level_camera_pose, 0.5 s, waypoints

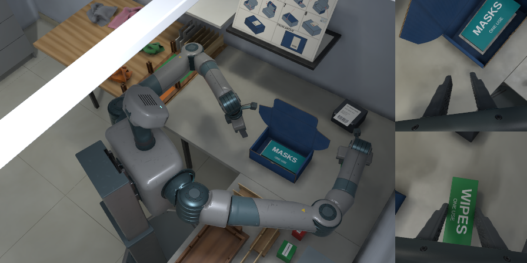R 528 1526 898, 12 94 33, 95 -1 -32, 57. L 82 1444 1039, 22 96 16, 17 12 -98, 40. Base. Camera 1598, -7 81 58, 100 8 0
R632881474512594533595499468057 L521861510522596516517512402040 B500500500

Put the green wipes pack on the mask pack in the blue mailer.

R609872461500593536600497508051
